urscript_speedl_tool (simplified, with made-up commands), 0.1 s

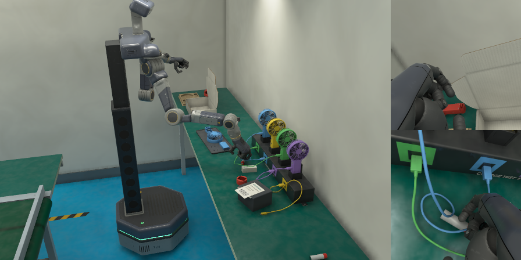R 203 1019 1783, -27 93 24, 89 34 -29, 38, tips 15 11 113, 15 83 114, 6 43 74, -10 40 66, -21 39 60. L -104 746 2558, 46 88 -7, -77 36 -52, 17, tips 17 -25 106, 17 -70 108, 6 -44 74, -10 -41 66, -21 -39 60. Base. Camera 1051, -2 43 90, 100 4 0

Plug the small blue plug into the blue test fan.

right: speedl(in_tool([-0.003, -0.008, 0.006, 0.00, 0.00, 0.00]), a=5)
right: rq_move(155)
right: set_thumb([0.000, 0.000, 0.000])
right: set_index([0.000, 0.000, 0.000])
right: set_middle([0.000, 0.000, 0.000])
right: set_ring([0.000, 0.000, 0.000])
right: set_little([0.000, 0.000, 0.000])
left: speedl(in_tool([0.000, 0.000, 0.000, 0.00, 0.00, 0.00]), a=5)
left: rq_move(210)
left: set_thumb([0.000, 0.000, 0.000])
left: set_index([0.000, 0.000, 0.000])
left: set_middle([0.000, 0.000, 0.000])
left: set_ring([0.000, 0.000, 0.000])
left: set_little([0.000, 0.000, 0.000])
set_base([0.000, 0.000, 0.00])
